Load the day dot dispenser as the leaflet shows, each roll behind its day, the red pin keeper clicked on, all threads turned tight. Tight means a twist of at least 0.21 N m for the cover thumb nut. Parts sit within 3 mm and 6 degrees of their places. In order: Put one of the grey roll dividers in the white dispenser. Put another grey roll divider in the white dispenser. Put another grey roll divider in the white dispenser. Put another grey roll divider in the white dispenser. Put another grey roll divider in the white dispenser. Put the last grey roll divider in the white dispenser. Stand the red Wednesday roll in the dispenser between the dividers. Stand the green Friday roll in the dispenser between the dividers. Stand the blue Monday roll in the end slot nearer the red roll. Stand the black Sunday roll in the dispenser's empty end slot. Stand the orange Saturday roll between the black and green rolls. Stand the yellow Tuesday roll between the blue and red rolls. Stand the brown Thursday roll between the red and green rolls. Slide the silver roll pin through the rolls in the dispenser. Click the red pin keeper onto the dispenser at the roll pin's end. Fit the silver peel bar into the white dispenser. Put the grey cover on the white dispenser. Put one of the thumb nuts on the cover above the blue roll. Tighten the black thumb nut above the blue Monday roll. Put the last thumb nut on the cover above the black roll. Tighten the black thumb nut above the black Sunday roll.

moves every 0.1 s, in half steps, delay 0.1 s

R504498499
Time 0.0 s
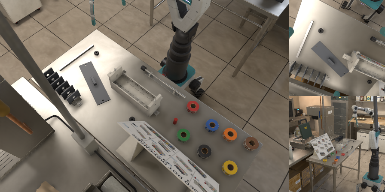C561 R455662449500600500572500430175t500404700i583548700m417548700e443613534

R494498483t500506500i495497500m505497500
R480498455t500512500i490494500m510494500
R467498434t500512500i490494500m510494500
R463500426t500511500i491495500m509495500
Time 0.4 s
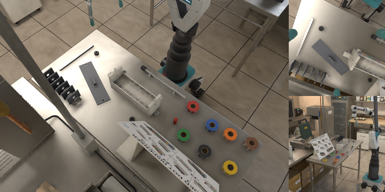C561 R451662443501600500572500430157t500416700i573542700m427542700e443612529

R473498445t500511500i490495500m510495500
R487496470t500511500i491495500m509495500
Rt500511500i491495500m509495500
Rt500511500i491494500m509494500
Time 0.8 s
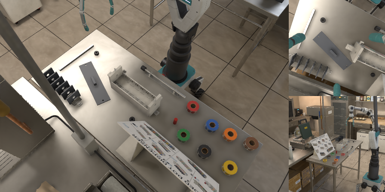C561 R447662436501600500572500430130t500430700i562536700m438536700e443612522

R504498501t500511500i491494500m509494500
Rt500511500i490494500m510494500
Rt500511500i490495500m510495500
Rt500511500i490495500m510495500
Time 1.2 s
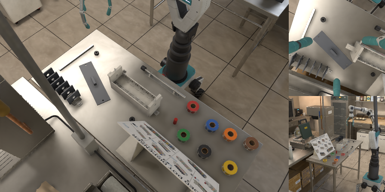C561 R447662436501600500572500430100t500445700i549528700m451528700e443612522

Rt500512500i490494500m510494500
Rt500512500i490494500m510494500
Rt500512500i490494500m510494500
R502500500t500512500i489494500m511494500e499494504
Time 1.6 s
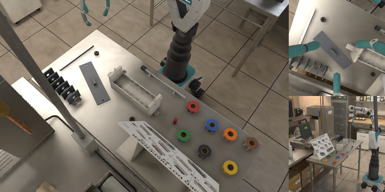C561 R447662436500600500572500430070t500461700i537521700m463521700e443612522

Rt500512500i489494500m511494500e499490504
Rt500513500i489494500m511494500
Rt500513500i489494500m511494500e497490503
Rt500506500i489493500m511493500e497488505
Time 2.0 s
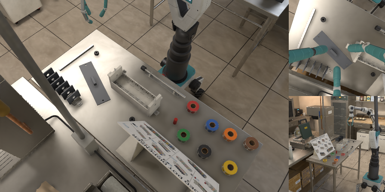C561 R447662436500600500572500430038t500478700i523513700m477513700e443610523

Rt500505500i495497500m505497500e497482507
Rt500502499e495482505
Rt500507498i494497498m506497498e495480505
Rt500501500i498499500m502499500e495476505
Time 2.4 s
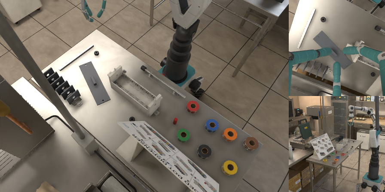C561 R447662436500600500572500430023t500483699i516509699m484509699e443606524

Rt500502500i496498499m504498499e495474507
Rt500498501i501501501m499501501e494472508
Ri501500500e493472506
Re493470506
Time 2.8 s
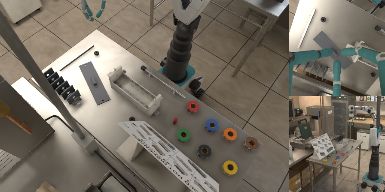C561 R447662436500600500572500430021t500484699i514509699m486509700e443601524

Rt500499500m499500500e493470506
Re493470506
R504500501e493470506
Re493470504
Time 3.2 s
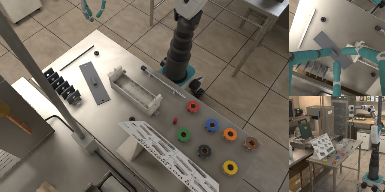C561 R447662436501600500572500430022t500483699i515508699m485509700e442595525

Re491470504
Re490470502
Re490470502
Re490470502
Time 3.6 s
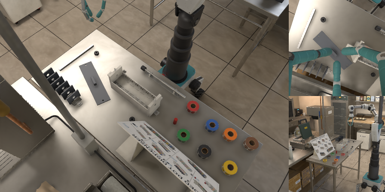C561 R447663436501600500572500430022t500483699i515508699m485509700e441589525

Re490468502
Re490468500
Re490466500
Re489466498
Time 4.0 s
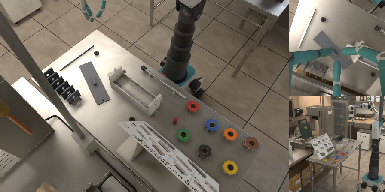C561 R447663436501600500572500430022t500483699i515508699m485509700e440582525

R504496499e489466498
Re489468498
Re489468498
Re489468498
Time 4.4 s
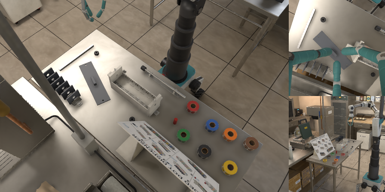C561 R447662436500600500572500430022t500483699i515508699m485509700e438576524

Re489468498
Re489470496
Re491474498
Re491478498
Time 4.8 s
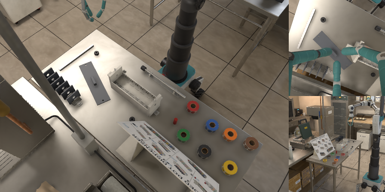C561 R447662436500600500572500430022t500483699i515508699m485509700e437570522

Re493482497
Re494484499
R502496502e494486499
Re494488499
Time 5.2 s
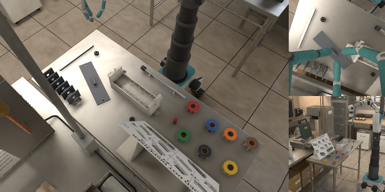C561 R447662436500600500572500430022t500483699i515508699m485509700e436566521

hold
Re496492501
R504496499
hold
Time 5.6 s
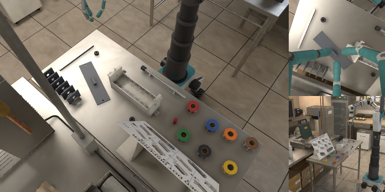C561 R447662436501600500572500430022t500483699i515508699m485509700e436564521

Re497500503
hold
hold
hold
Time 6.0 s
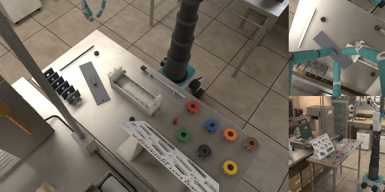C561 R447662436501600500572500430022t500483699i515508699m485509700e435564521

hold
B501502502
B507509510
B517520523
B525532535
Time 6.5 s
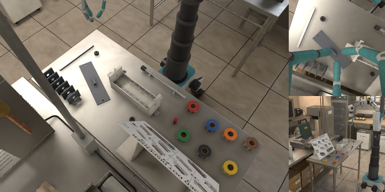C561 R448662432501600499573499432022t500483699i515508699m485509700e435564511

B531542544
B535547549
B536547550
B533543547
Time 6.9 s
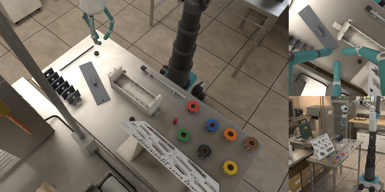C561 R463662393501600500582500442022t500483699i515508699m485509700e441563468

B528535541
B521525530
B512513517
hold
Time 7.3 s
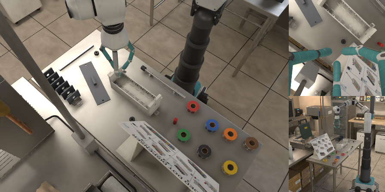C561 R480662365500600501587500451022t500483699i515508699m485509700e445564445

hold
hold
hold
hold
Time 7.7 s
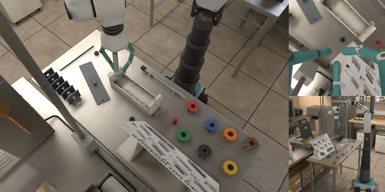C561 R477662367501600500587499451022t500483699i515508699m485509700e444564446

hold
hold
hold
hold
